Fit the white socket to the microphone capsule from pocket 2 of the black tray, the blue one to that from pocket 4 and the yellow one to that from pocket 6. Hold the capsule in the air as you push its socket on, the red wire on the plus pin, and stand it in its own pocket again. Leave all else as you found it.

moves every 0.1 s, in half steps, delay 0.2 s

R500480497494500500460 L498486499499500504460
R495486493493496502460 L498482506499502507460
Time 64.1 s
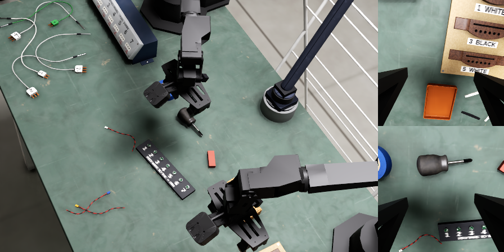C555 R523780458500600501553501415065 L545764366501600500553499415066

R486496485489492504460 L498476514500508513460
R469510465479476509467 L494474540500522521467
R447524441467460517500 L491474572498540533500
R429538420458444527500 L486472612498560546500
R418552408456434533500 L481474647497578556500
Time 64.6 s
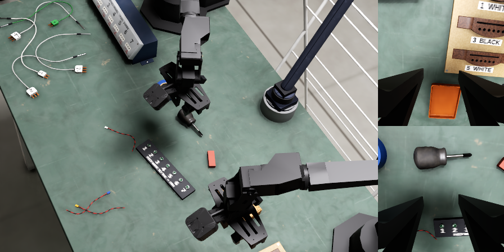C555 R518783452496599490565495424021 L543764372493600500542503409022

R425556412460440531500 L477478670496588563500
R439554426469454526500 L477482683496594566500
R458544448480472517500 L480480676499586562500
R476534469 L485474659500576558500
R487520484 L490468621502556547500
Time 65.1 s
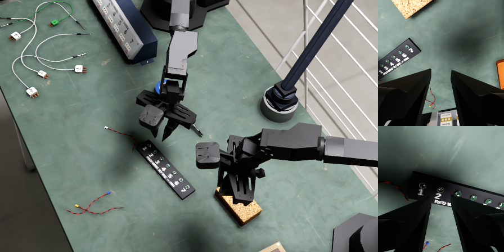C555 R507794438486593466587495451019 L538765404461591511483504402020

L495466583502536534500
L498468546504520522500
R495496496
L501472508504504511500
hold
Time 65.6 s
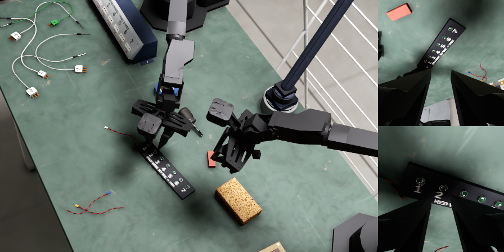C555 R506797437486593465588495452019 L537764417451585520462500407020

hold
R498472493494498500500 L502474501502500507500
R499442486489498501500 L499476502
R500420484486500501500 L497478500
R499404486 L497478500502500504500
R500390487
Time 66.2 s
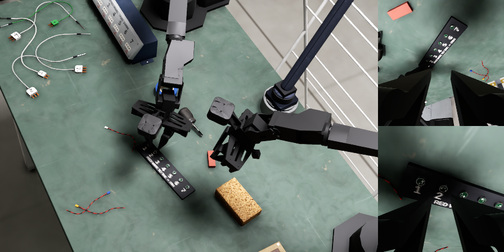C555 R506797437486593465588496453019 L536765417450584520462500408020

R502388489
R502396489
R502408489487498500500
hold
R502432491
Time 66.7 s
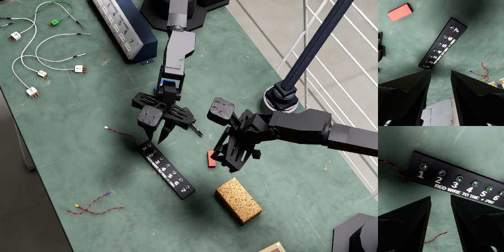C555 R506787436486592465588495453019 L537765417451585520462500408020

hold
R499440492
hold
R499458492492502501500
R502484491494508500500
R501506490498522499500
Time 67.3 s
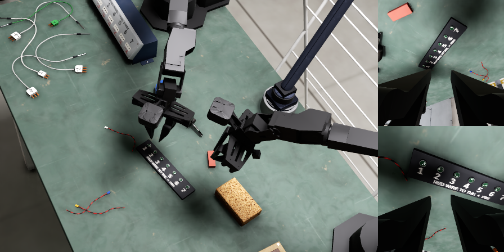C555 R506786436486592464588495453019 L537765417451585520462500408020

R502528489500538497500
R501550490503550497500
R501556493501554498500
R501550493499546502500
R502538491496532502500
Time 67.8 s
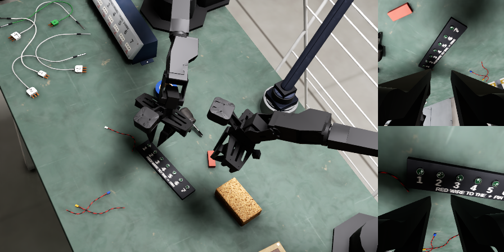C555 R506794436480593470573494432019 L537765417451585520462500408020

R502522489494518500500
R502506486494508500500
R502496486
hold
hold
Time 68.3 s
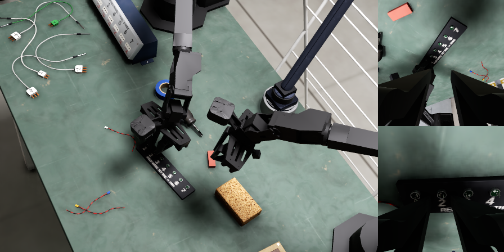C555 R506801436475593474561495421019 L537765417451585520462500408020

L496478502
R502484489494500500489
hold
hold
R502484489494500500497
hold
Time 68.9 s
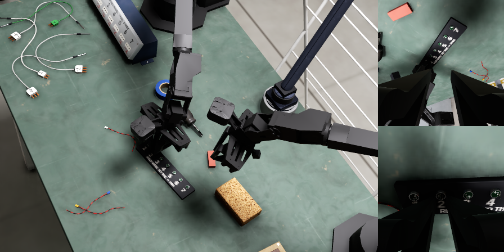C555 R506801436475593474561495421009 L537765417451585520462500408020

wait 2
R500468487492498501500 L500474500506498505500
R499444486489498501500 L507468495509494505500
R499430486 L517452486523484501500
R498420487 L532430475539470497500
R497410485486500498500 L545406463563456491500
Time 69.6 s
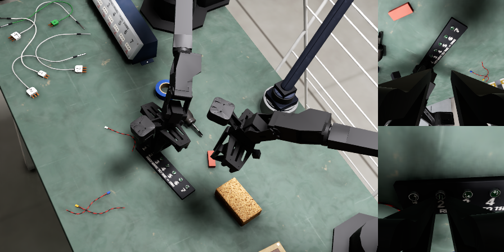C555 R506801436475593474561495421008 L537764417451585521463501407020

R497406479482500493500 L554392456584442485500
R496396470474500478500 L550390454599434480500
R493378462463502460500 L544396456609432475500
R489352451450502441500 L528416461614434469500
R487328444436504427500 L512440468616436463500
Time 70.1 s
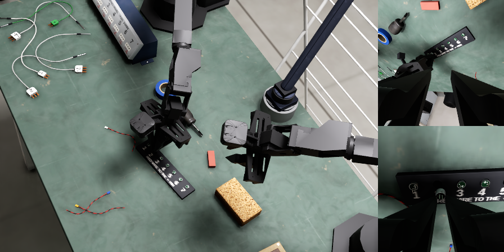C555 R506795435484594471561486422008 L546750410449574545503553415020

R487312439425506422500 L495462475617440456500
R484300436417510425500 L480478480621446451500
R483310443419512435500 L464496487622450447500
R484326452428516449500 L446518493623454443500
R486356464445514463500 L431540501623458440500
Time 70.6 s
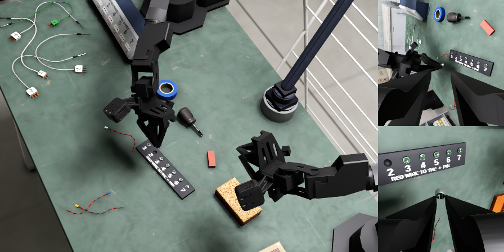C555 R505771424526573436540432438008 L545743405444542571547587486020

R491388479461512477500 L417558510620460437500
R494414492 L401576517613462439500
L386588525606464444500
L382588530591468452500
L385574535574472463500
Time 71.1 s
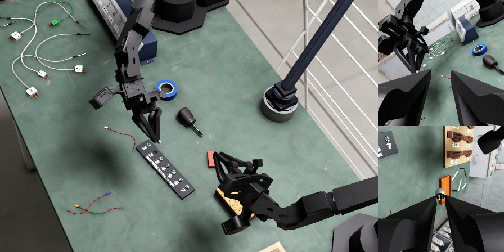C555 R504760419533553422523415452008 L531753407435510575569549553020

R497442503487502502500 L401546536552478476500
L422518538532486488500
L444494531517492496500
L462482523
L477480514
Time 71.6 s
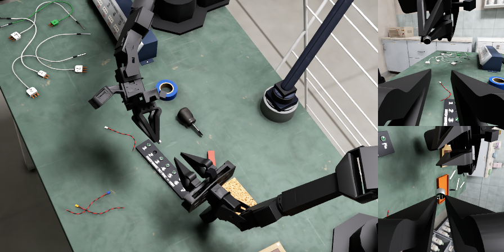C555 R504759418532553421522415452008 L512767413424497565564506576020

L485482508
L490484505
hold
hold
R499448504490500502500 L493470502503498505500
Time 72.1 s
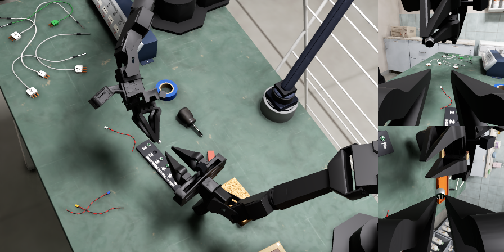C555 R504759418532553421522415452008 L509766415423497564564505577020

R502458501 L492448501505498507500
R502462501493500502500 L487430502510496506500
L482414503516494506500
L476416506519494506500
L475438508519496503500
L475458508
